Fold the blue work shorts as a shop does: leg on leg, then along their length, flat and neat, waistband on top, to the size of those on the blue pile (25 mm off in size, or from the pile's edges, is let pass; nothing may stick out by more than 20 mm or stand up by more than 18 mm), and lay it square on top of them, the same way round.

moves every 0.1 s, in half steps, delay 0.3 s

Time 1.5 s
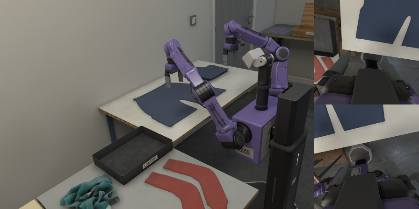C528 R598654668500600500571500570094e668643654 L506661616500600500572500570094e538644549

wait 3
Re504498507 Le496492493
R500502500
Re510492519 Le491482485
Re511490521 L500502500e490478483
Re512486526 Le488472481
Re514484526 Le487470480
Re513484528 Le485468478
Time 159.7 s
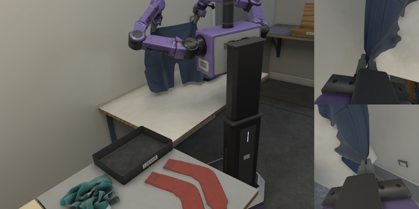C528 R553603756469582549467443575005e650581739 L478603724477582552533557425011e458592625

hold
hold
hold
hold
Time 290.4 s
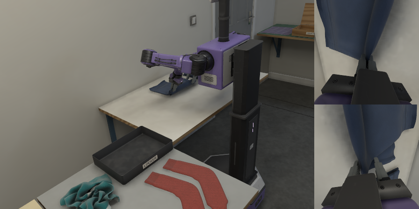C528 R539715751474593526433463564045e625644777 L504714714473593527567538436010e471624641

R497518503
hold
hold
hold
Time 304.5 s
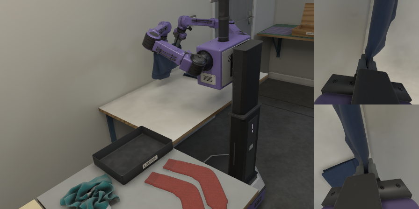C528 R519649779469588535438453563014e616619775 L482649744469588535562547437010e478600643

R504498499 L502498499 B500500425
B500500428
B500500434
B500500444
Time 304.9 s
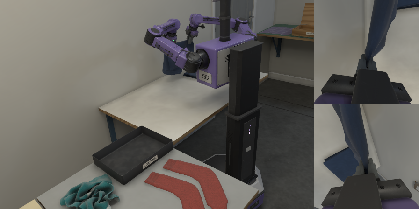C528 R543649790475588539450453573014e639619769 L501649762475588539550547427010e479600664

B500500457
R496500499 B500500473
L495500497
R492500498 L493500496e494508499
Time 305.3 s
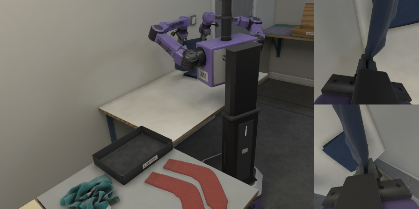C528 R574649798484588544466453582014e661618758 L526649779483588544533547418010e484600685

R494498499
hold
L500498500
L502498500500498500500
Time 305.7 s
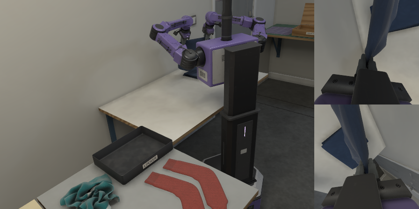C528 R578649798485588544469453583014e666619754 L530649780485588544530547417010e486600690

hold
hold
hold
hold
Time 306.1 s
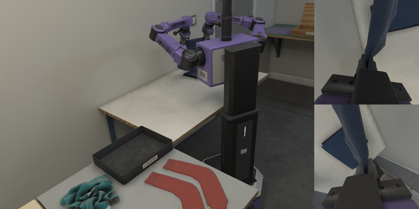C528 R578649798485588544469453583014e665619755 L530649780485588544531547417010e486601690

hold
hold
hold
hold
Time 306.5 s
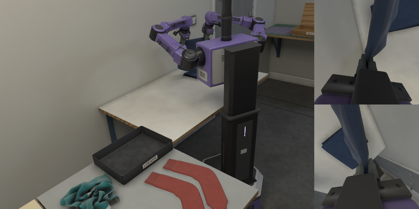C528 R578649798485588544469453583014e665619755 L530649780485588544532547417010e486601690

hold
hold
hold
hold
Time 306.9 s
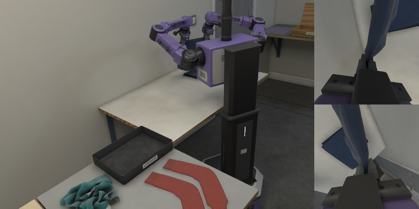C528 R578649798485588544469453583014e665619755 L530649780485588544532547417010e486601690

hold
hold
hold
hold
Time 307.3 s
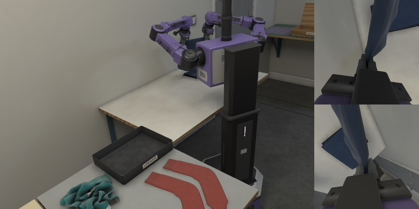C528 R578649798485588544469453583014e665619755 L530649780485588544532547417010e486601690

hold
hold
hold
hold
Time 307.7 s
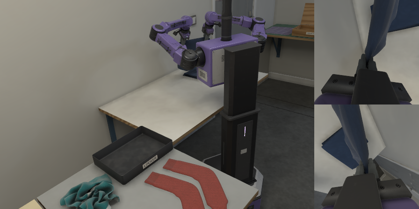C528 R578649798485588544469453583014e665619755 L530649780485588544532547417010e486601690

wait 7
R501502513502496500500 L504502507502496500500
R499504529503492503500 L506504518503494503500
R501506546505488503500 L511506528505490503500
R500506558507486506500 L513508536507486506500
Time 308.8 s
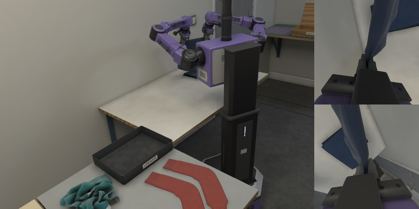C528 R578649798485588544469453583014e665619755 L530649780485588544532547417010e486601690

R502508566509484506500 L516510541509484506500
R500510572509482506500e499532506 L516508543509482506500
R499508576511480507500 L517508548511482507500
R498510580511480507500 L518510550511480505500
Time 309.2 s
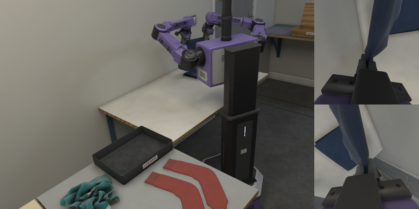C528 R578650805481587545465451580014e666621755 L531650785480587545535549421010e489601693

R499510582513480507500 L520510553513480507500e558512538
R499512584513478507500 L520510553513478507500
R499510584513478507500 L520510551513478507500
R499510584512478509500e482530508 L520510551511478507500
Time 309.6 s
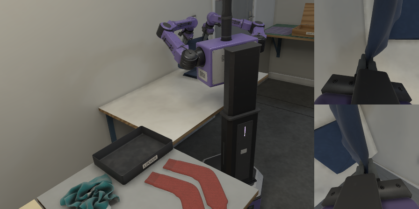C528 R577652817474584547458446573014e665625756 L534652792473584547542554427010e498601699

R499510582511480507500 L518510550511480507500
R499510578510480509500 L517510548511482507500
R498508572511482507500 L517508546511482507500
R498506565511482507500 L514508541511484507500
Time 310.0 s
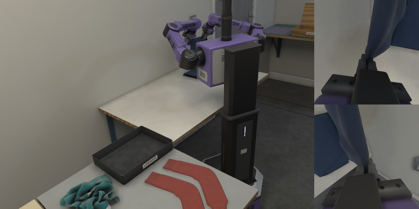C528 R577654831465580548452440564014e663629757 L537654801464580548548560436010e508603705

R498506557509484506500 L514506535509484504500
R500504549507488504500 L511506530507488504500
R500502533505492503500 L508504518505492503500
R499500518
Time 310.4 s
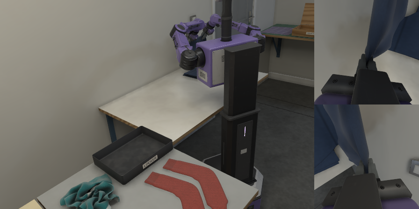C528 R577655842457577548448436556014e659632758 L540655808456576548552565444009e520608709

L500498502
hold
hold
hold
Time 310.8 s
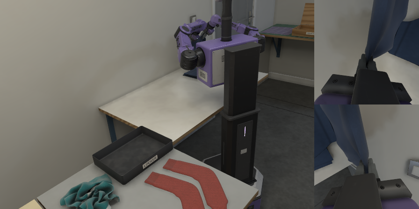C528 R577656848453575548447433552014e655633759 L541656812453574547553567448009e527612711

hold
hold
hold
hold
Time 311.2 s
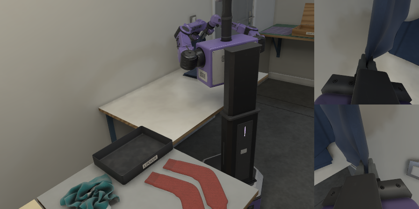C528 R577656848453574548447433552014e655633759 L541656811453574548553567448009e527612711

hold
hold
hold
hold
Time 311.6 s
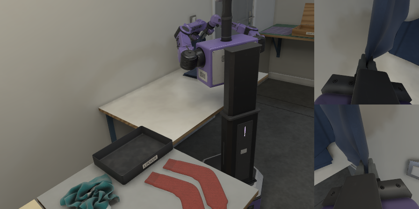C528 R577656848453574548447433552014e655633759 L541656811453574548553567448009e527612711

hold
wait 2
R505508495 L503510495
R509518490 L507520489
R514532487 L512532486
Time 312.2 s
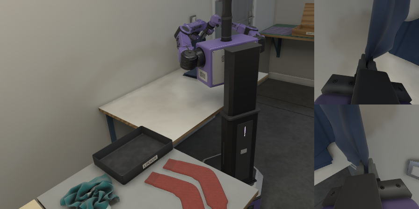C528 R577656848453574548447433552014e655633759 L541656811453574548553567448009e527612711

R517538484e528524495 L515538483
R519544482 L517544482e491508504
R520548480 L518548480
R520552480 L518550478
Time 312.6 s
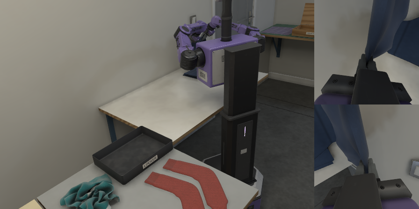C528 R578659847453574548447433552014e657634758 L542659810453574548553567448009e526612711

R520554478502500500500 L520552478502500500500
R522554477501500502500 L521554476
R525554475503500503500 L523552475503500503500
R528550470 L528548470
